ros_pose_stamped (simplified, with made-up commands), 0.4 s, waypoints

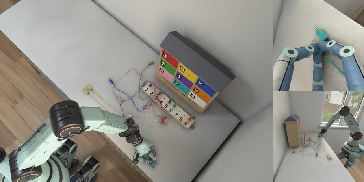R 321 -423 17, -8 -69 -71, 10 71 -70, 6, tips 0 -8 146, 11 4 146, -12 5 146. Base. Camera 143 -432 1284, 31 21 -92, 58 -81 1
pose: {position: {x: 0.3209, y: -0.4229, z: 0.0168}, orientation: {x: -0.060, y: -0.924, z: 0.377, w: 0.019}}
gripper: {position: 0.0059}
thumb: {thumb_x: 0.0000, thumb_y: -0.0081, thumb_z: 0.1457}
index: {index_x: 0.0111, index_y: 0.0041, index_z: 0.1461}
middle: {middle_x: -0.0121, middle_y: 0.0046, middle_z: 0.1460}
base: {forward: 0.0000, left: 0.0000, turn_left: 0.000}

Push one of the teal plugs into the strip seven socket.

pose: {position: {x: 0.3207, y: -0.4230, z: 0.0582}, orientation: {x: -0.061, y: -0.924, z: 0.377, w: 0.019}}
gripper: {position: 0.0057}
thumb: {thumb_x: 0.0000, thumb_y: 0.0060, thumb_z: 0.1371}
index: {index_x: -0.0125, index_y: -0.0070, index_z: 0.1311}
middle: {middle_x: 0.0113, middle_y: -0.0066, middle_z: 0.1321}
